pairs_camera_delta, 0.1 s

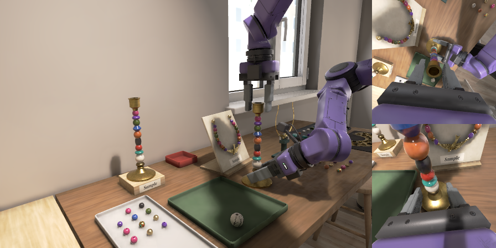R 212 146 706, -63 46 63, 61 -20 76, 61. L 201 -48 666, 4 98 22, 82 9 -57, 44. Base. Camera 332, -5 -98 -22

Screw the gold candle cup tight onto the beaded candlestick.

R: position x=+0 y=+8 z=+3 rotation rx=-0.9 ry=+0.4 rz=-1.1 grip=-1 | L: position x=-2 y=+1 z=+1 rotation rx=-0.1 ry=+0.2 rz=-0.1 | base forward=+0 left=+0 turn_left=+0.0
